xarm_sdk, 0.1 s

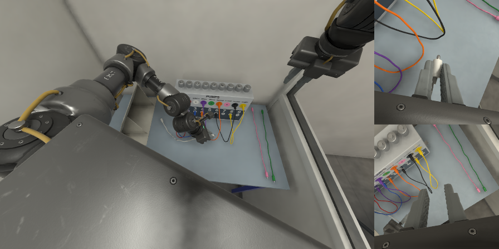R 546 -110 1353, 34 0 -94, -1 -100 0, 25. L 422 63 1037, 41 -48 -78, -75 -66 1, 13. Base. Head 28 58. Camera 110 32 1609, 46 25 -85, 47 -88 0
right.set_servo_cartesian([545.8, -110.1, 1352.9, -179.8, -19.9, -0.4])
right.set_gripper_position(191)
left.set_servo_cartesian([421.8, 62.6, 1037.4, 179.0, -39.1, -47.8])
left.set_gripper_position(98)
base.move(0.0, 0.0, 0.0)
head.move(28.0, 58.3)

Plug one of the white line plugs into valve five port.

right.set_servo_cartesian([546.3, -110.2, 1352.6, -179.8, -19.9, -0.4])
left.set_servo_cartesian([481.3, 81.7, 1057.0, 178.9, -39.3, -34.8])
left.set_gripper_position(0)
base.move(0.1, 0.0, 0.0)
head.move(28.0, 58.1)
